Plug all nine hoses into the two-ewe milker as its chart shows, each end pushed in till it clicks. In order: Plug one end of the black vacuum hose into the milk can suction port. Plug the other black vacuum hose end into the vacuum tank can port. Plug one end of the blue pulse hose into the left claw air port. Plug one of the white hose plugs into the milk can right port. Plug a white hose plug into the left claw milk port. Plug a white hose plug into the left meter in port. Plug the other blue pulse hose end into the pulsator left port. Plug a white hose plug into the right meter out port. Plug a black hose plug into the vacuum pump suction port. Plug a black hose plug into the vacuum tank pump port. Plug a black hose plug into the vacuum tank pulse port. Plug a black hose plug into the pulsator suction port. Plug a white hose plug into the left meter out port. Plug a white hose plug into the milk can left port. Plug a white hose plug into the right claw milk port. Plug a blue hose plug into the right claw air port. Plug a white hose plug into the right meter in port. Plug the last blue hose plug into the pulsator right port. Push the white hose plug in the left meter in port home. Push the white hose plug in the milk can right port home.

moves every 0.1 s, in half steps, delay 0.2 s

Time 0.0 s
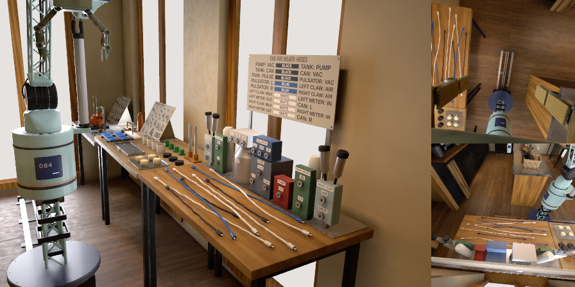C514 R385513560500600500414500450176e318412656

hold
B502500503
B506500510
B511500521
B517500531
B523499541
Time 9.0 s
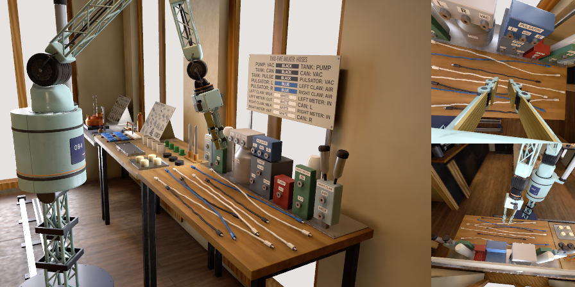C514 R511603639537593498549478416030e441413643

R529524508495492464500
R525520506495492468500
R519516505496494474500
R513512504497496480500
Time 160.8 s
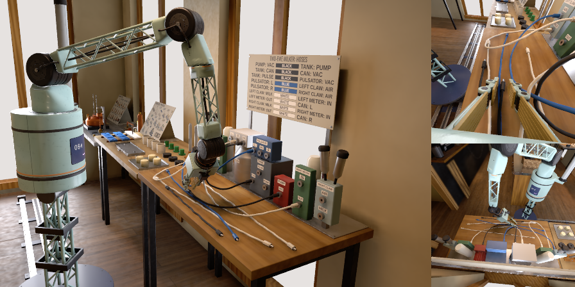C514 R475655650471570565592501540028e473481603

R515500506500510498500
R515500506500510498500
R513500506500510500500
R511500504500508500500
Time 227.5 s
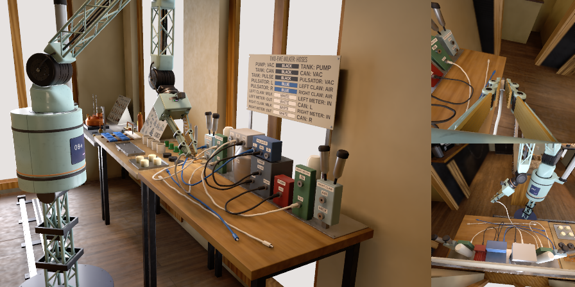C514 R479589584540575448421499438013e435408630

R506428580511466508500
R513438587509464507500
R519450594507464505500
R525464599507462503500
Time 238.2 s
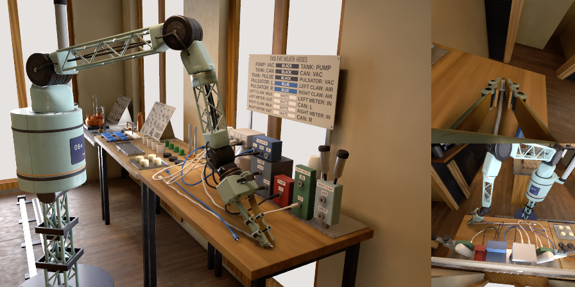C514 R548659535547571447425500434015e471487593

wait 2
R513486482498502498500
R526472460493502497500
R539464437493500495500
R545460422491498491500
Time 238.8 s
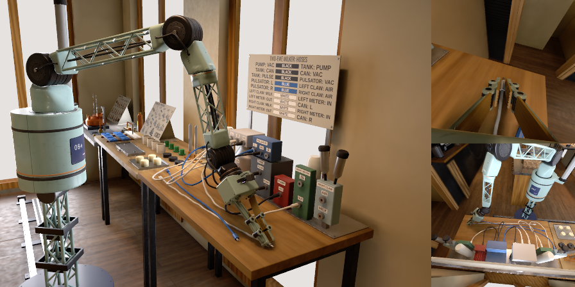C514 R550657532547569446425500434014e471487592

R547464412490494489500
R548466408490490487500
R548468406490488487500
R547468412490488489500
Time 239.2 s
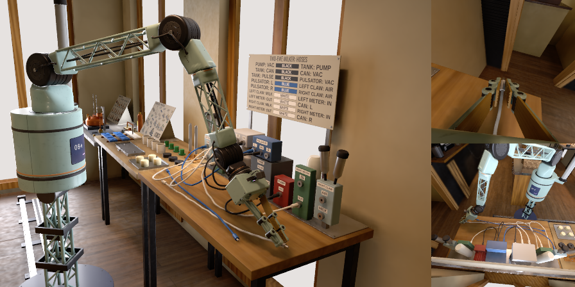C514 R560649515551564443426499433014e468489583

R541470423492488489500
R533476436495490491500
R523484452495492493500
R516490469495496495500
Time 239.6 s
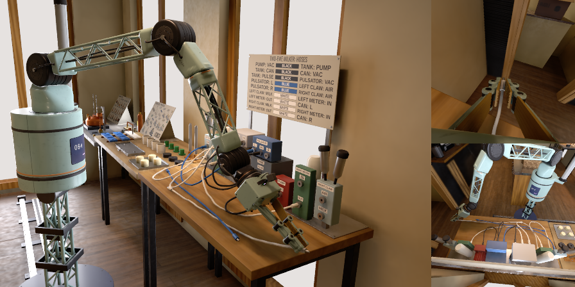C514 R569642497559558444431499427014e464494573

R508494485
hold
hold
hold
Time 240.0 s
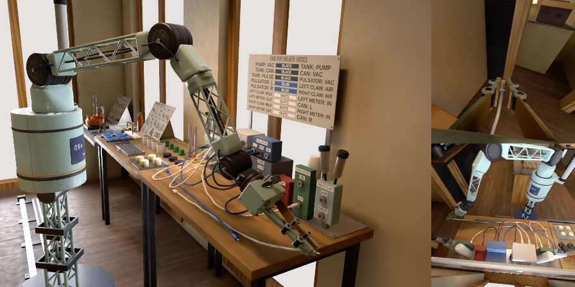C514 R572640491562555444433500426014e463496570

hold
hold
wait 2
R521488507500492498500
R545474513500484498500
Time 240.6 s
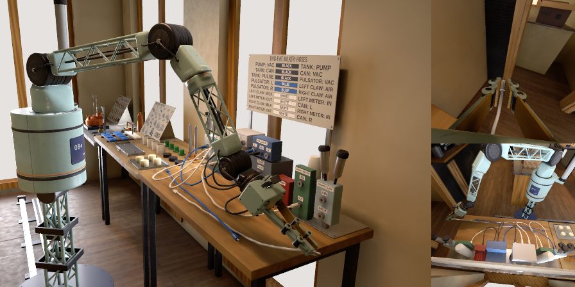C514 R572640491562554444433500426014e463496570

R564462519500480498500
R576454523497474496500
R581450524497472494500
R575452527499470494500
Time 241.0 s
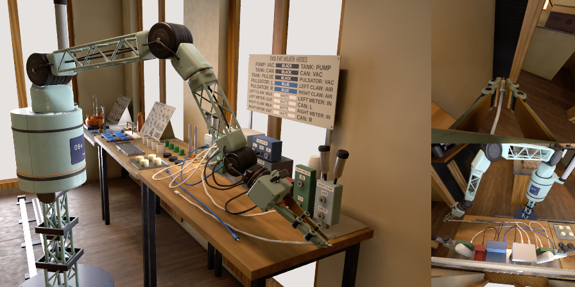C514 R585633495570553452443499418014e463495571

R554466538501468496500
R530482548502466498500
R509494559502466500500
R493504570505464503500
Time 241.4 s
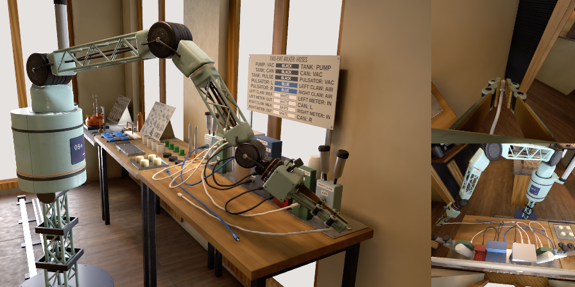C514 R597625503579552466462499408014e462494570

R484512577505462505500
R482514580505460505500
R482516580505458507500
R479516576505458509500
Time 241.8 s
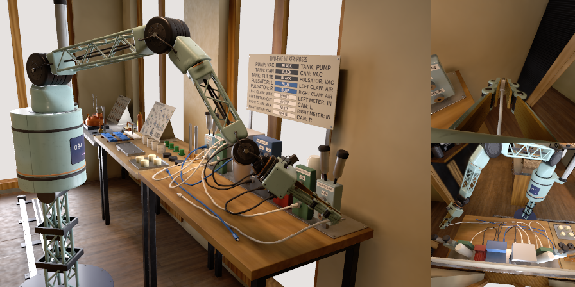C514 R596627519583554487486498401014e460490568

R480518570503460510500
R483524563502460512500
R485528559502460512500
R484530553502462514500
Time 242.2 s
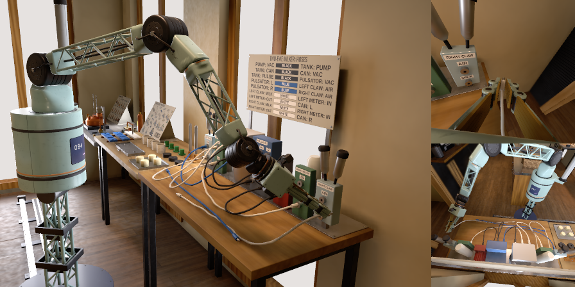C514 R592631534580560510514498401014e459491566

R485532547500464514500
R486534543496466513500
R488534542496470511500
R491538544497476509500
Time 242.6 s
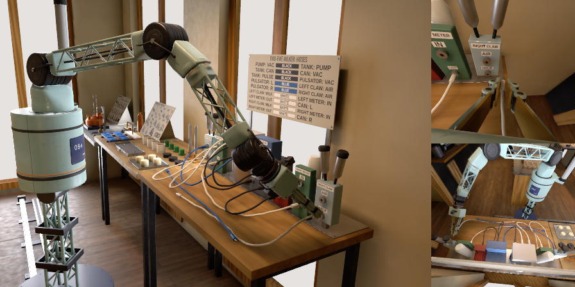C514 R589637545568567529539499408014e460498565

R496536539499486506500
R498528529500494502500
R498518516
R499508506
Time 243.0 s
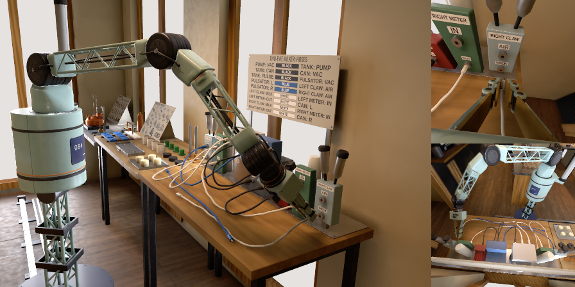C514 R588645553561571536550500414014e462504567

hold
hold
hold
hold
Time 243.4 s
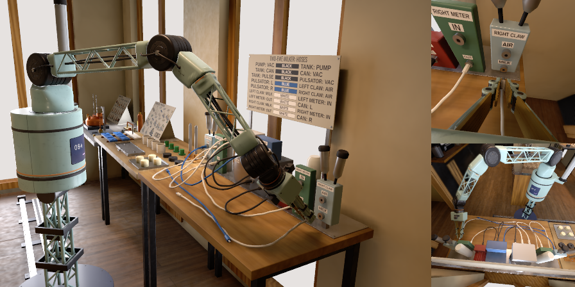C514 R588646554561571536550500414014e462505567

hold
R516496512
R530494524
R528498522
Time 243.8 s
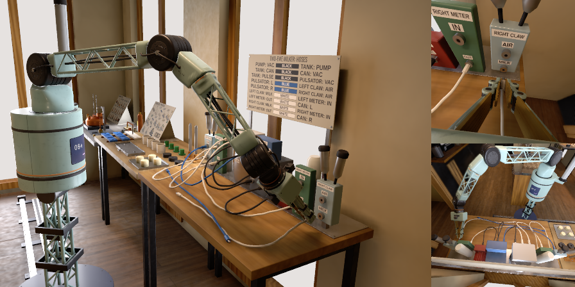C514 R589645555561570536551500414014e463505568

R518500513
R513502508
R513504508
R518502509
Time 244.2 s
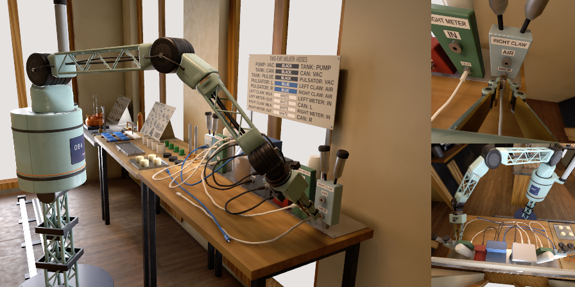C514 R594645559561571536551500414014e465507571

R520500511
R524500512
R524500512
R522500511
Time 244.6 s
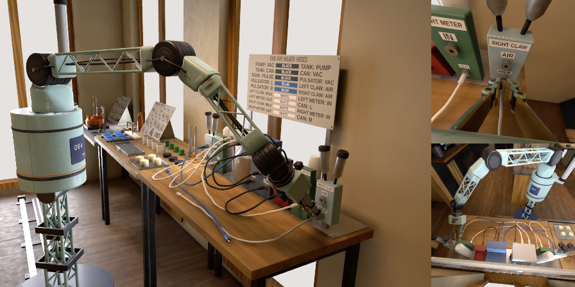C514 R597646560560572536551501414014e466510572

R513498506
R506498501
R498498498
R495498497
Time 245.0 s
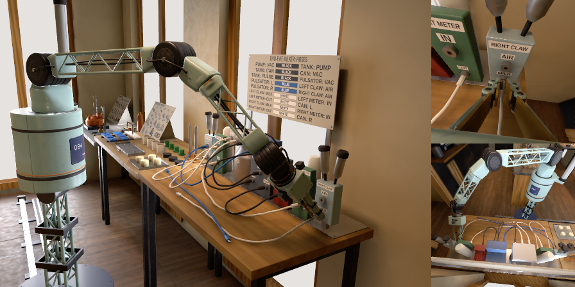C514 R597646560561571535550500414014e466510573

hold
hold
R498498500500498500513
hold
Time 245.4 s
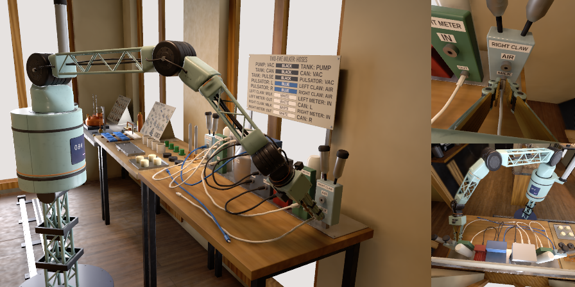C514 R597646560561571536550500414014e466510573

R496498499
hold
hold
hold
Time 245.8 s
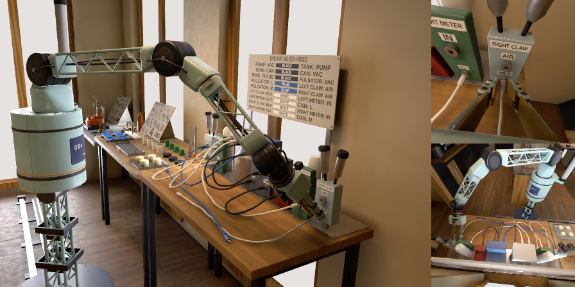C514 R597645560561570536551500414028e466509572

R491494493
R473482484
R451470473500504500500
R434464466502510500500
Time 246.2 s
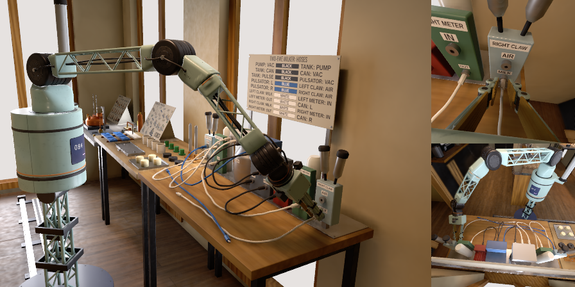C514 R594644559562570536550500414028e465506571

R426462465502518500500
R422464469502526500500
R425470475502530502500
R430478480501532504500
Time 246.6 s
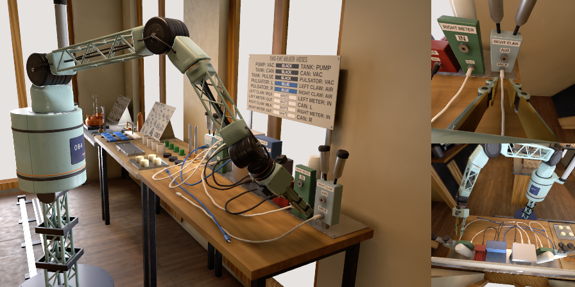C514 R579636551568568527537499407028e458486567

R435484484501532504500
R437486487501532504500
R442488489501532506500
R446494494501534506500
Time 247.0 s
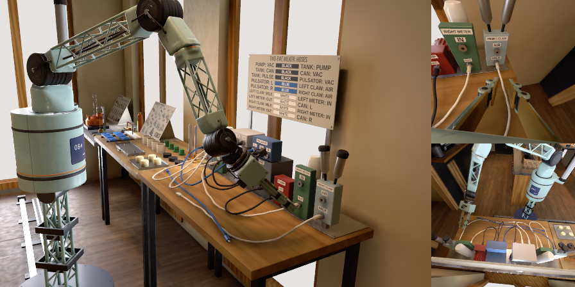C514 R564631546573568509513500401028e454470568

R447498496499534506500
R449500496499534506500
R451502497499536504500
R453504499499538504500
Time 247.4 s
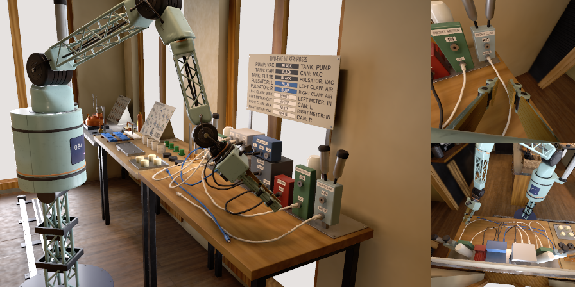C514 R552630545571569491487501401028e453462574

R458504502499538504500
R458508502499538504500
R460510504499538504500
R462512506499538504500
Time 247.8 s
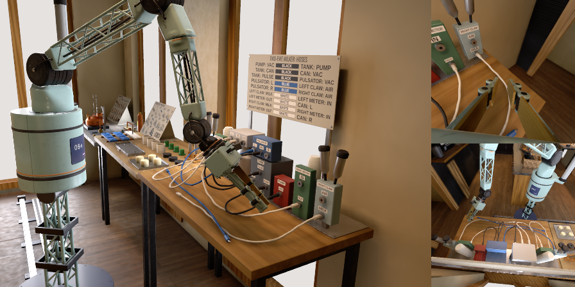C514 R542631545566570474462501408028e456458582

R463512510499538504500
R465514509499538504500
R467516509499540504500
R467518511496540503500
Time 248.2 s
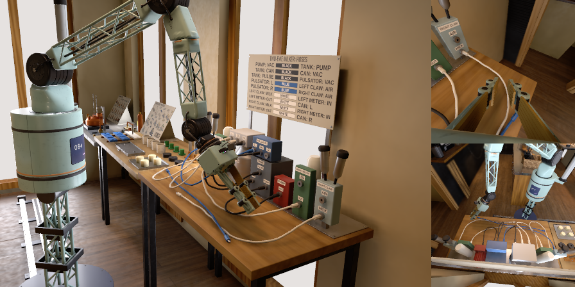C514 R533633546556572458439502421028e460458592

R470518513496540503500
R470518515496538503500
R470518515496538503500
R472520516496538503500
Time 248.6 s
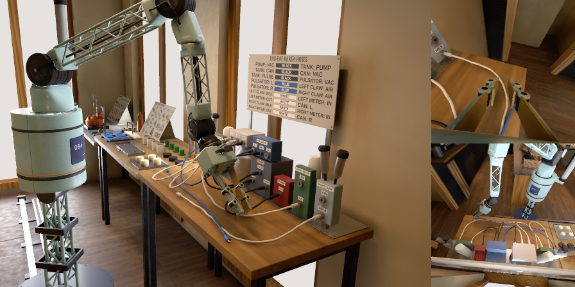C514 R526637548542572445420502441028e465461603

R476518516496536503500
R480516513496532501500
R486514512496524501500
R491510507496518503500
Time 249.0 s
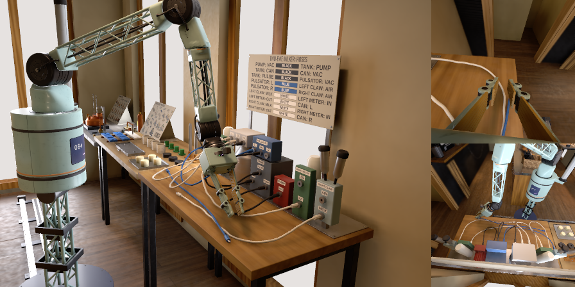C514 R520640551527571436407501462028e470465613

R495506505498512502500
R496502503
hold
hold
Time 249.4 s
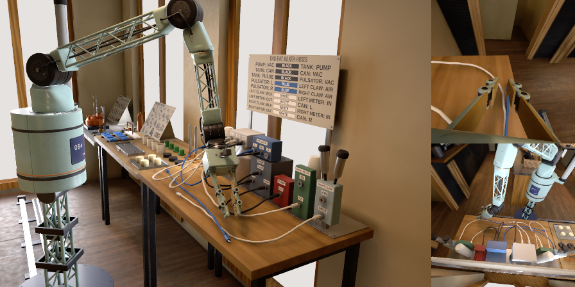C514 R519642553521571433404500471028e472468616

R495516491
R489534479500502500500
R483546470
R483550468
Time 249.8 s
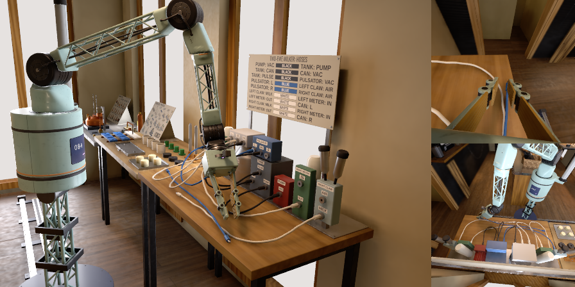C514 R517645551520571432404500471028e473471614

R486548474
R495542483
R500530490
R501522494
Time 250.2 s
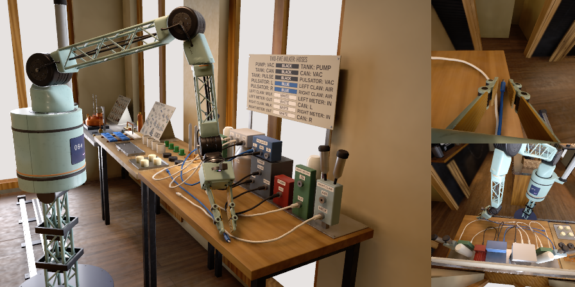C514 R515656545520571432404500472028e474480608

R500512498
R500510498500500500473
hold
hold
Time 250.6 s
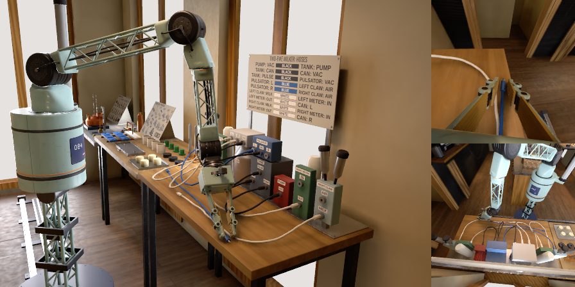C514 R515657544521571432404501472027e475482608

hold
hold
hold
hold
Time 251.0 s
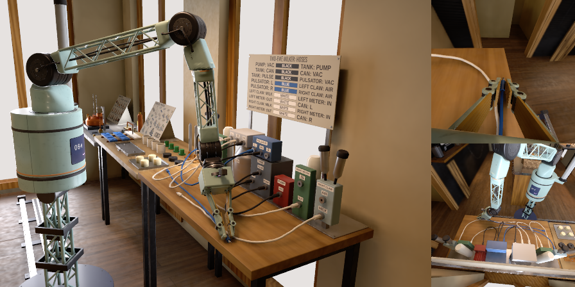C514 R515658544520571432404500472014e475483607

hold
R510482488498494498500
R524460472494488499500
R542446457491484497500
R557444447491482495500
R568448439491478493500
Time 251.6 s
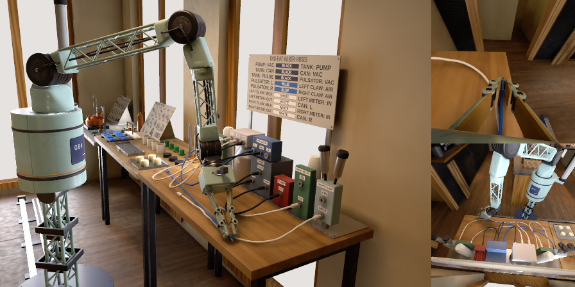C514 R518653540524568431406499466014e473479604

R575450436491476493500
R579454435491474491500
R579454435491474491500
R579454437491472491500
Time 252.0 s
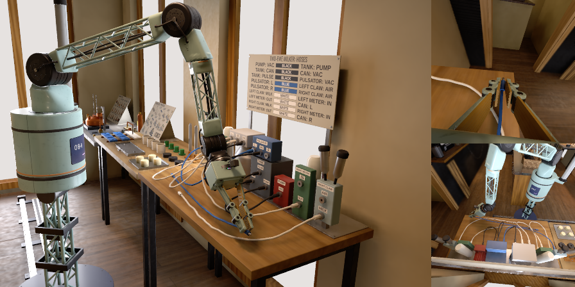C514 R534642527536563432412499452014e469475595

R582454439493472491500
R584454443493472491500
R587456444495472491500
R591458450497470490500
